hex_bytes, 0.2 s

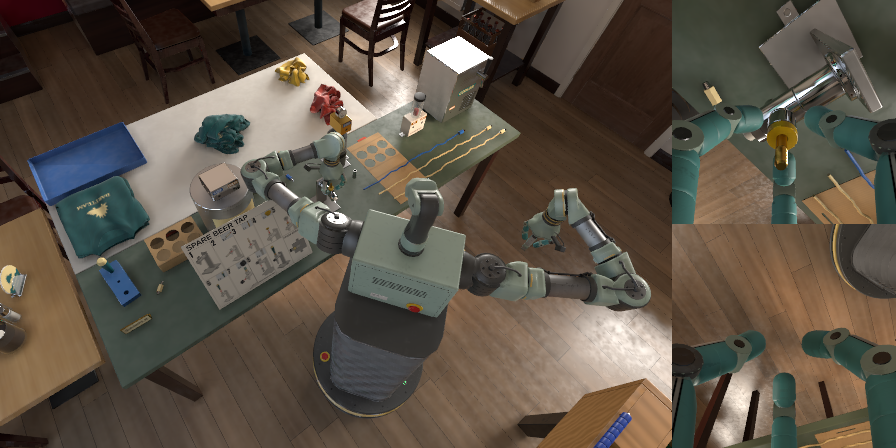R 699 1120 644, 0 100 0, -95 0 30, 31, tips 0 -24 147, 20 12 147, -20 12 146. L 14 1204 936, 0 100 -1, -52 0 85, 35, tips 0 25 146, 22 -13 147, -23 -13 147. Base. Camera 1385, 2 85 53, 100 -3 0

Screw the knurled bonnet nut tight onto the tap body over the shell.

800800800800800800C8C800800800800800800800800800802802745800800800C0A800800800800800800800800800800800800
